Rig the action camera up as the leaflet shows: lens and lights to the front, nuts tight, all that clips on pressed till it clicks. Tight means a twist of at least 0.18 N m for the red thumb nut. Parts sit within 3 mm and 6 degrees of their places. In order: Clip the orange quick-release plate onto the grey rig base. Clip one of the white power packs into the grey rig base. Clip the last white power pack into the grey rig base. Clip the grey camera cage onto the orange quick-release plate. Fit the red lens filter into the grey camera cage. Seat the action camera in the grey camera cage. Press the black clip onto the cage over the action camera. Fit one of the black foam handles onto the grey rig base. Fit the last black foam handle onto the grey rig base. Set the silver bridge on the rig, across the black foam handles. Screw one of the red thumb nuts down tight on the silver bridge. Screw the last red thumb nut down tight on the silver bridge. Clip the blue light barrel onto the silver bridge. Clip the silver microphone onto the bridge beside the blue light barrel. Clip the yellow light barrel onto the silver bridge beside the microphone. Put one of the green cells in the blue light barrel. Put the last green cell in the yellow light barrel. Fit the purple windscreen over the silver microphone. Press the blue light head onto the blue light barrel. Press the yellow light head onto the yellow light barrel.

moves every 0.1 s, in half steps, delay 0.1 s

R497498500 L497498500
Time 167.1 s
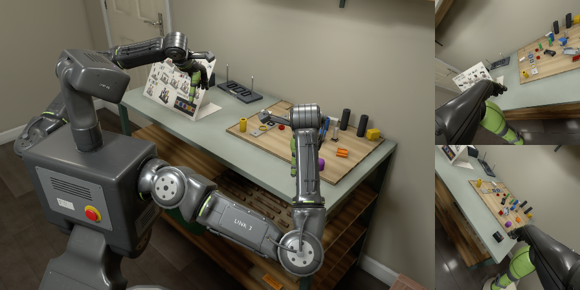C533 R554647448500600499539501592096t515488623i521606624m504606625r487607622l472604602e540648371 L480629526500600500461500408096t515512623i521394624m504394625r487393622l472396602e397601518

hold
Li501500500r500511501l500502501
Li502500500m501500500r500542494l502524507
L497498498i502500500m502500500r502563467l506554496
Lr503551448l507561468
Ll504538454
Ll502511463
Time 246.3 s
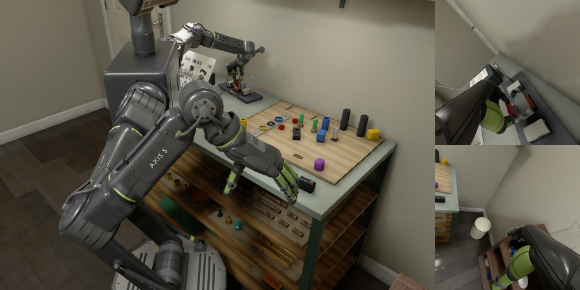C533 R517612378499600500600501499096t515488623i521606624m504606625r487607622l472604602e440614362 L522680676502600502556501417013t515473624i515434625m506455563r489457556l478458551e468607626

L498474501
L498476501
hold
L499496498501500502500
hold
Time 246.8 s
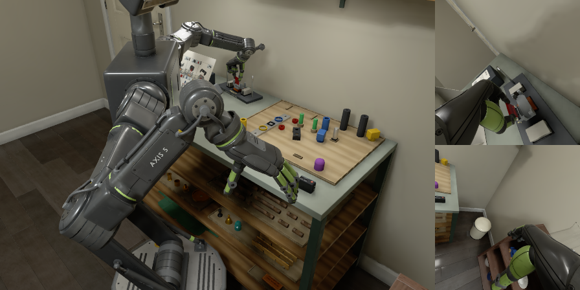C533 R517612378499600500600501499096t515488623i521606624m504606625r487607622l472604602e440614362 L522676676502600502556501417013t515473624i515434625m506455563r489457556l478458551e467606627

hold
hold
hold
L501498497
L500498496
L500498496
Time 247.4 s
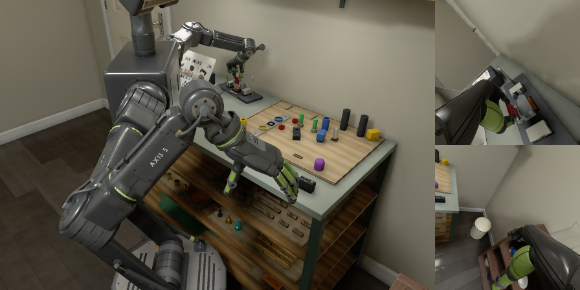C533 R517612378499600500600501499096t515488623i521606624m504606625r487607622l472604602e440614362 L522676676501600502556502417013t515473624i515434625m506455563r489457556l478458551e467606627

hold
hold
L498504501499500503500
L498512501500500504500
L499514498
L499512498501500502500
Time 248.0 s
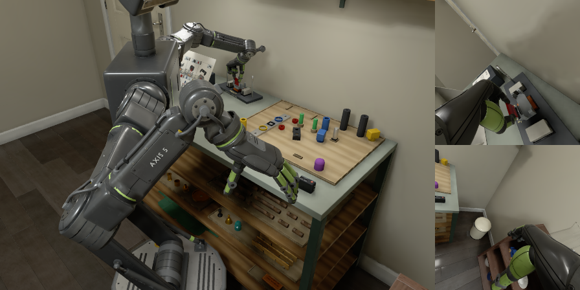C533 R517612378499600500600501499096t515488623i521606624m504606625r487607622l472604602e440614362 L521678676499600503556503417013t515473624i515434625m506455563r489457556l478458551e468606626

L499510498
L500508500
L499508498
hold
hold
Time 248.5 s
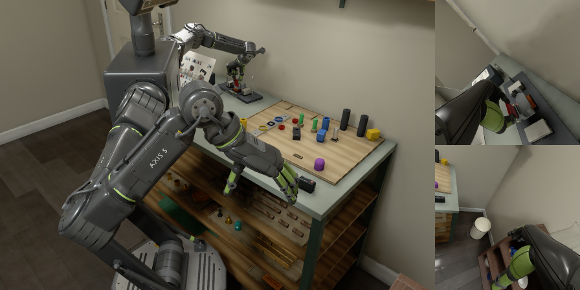C533 R517612378499600500600501499096t515488623i521606624m504606625r487607622l472604602e440614362 L521680676498600503556503417012t515472624i515434625m506455563r489457556l478458551e469607626

hold
L502494499
L502484499
L501480502
L500480500
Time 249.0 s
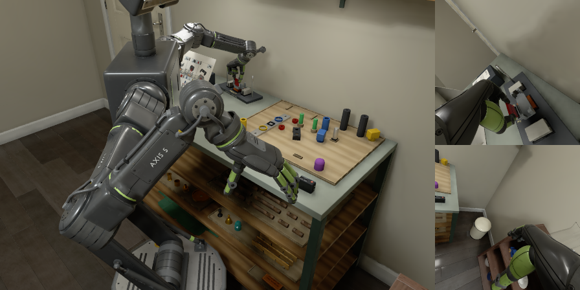C533 R517612378499600500600501499096t515488623i521606624m504606625r487607622l472604602e440614362 L522678676498600503555503417012t515472624i515434625m506455563r489457556l478458551e469607626

L500486500
hold
hold
hold
L501504497498502497500
L502510496498502494500
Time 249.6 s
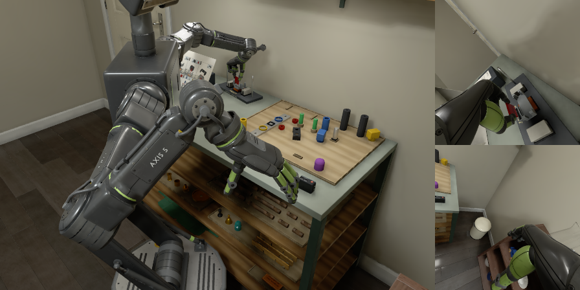C533 R517612378499600500600501499096t515488623i521606624m504606625r487607622l472604602e440614362 L522676676498600503556503417012t515472624i515434625m506455563r489457556l478458551e468606626

L501512497
L499512498
L499512498
L499510498
hold
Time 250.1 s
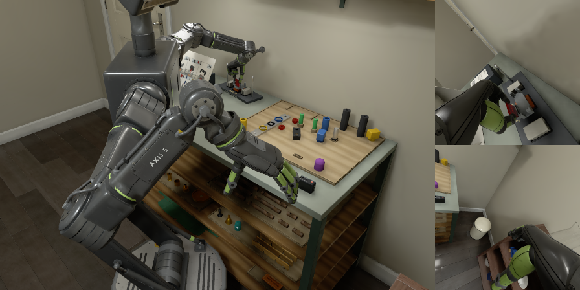C533 R517612378499600500600501499096t515488623i521606624m504606625r487607622l472604602e440614362 L522680676501600502555501416012t515472624i515434625m506455563r489457556l478458551e468607626

hold
Lt502469488i506532486
hold
L500500500
L501486502499502498500
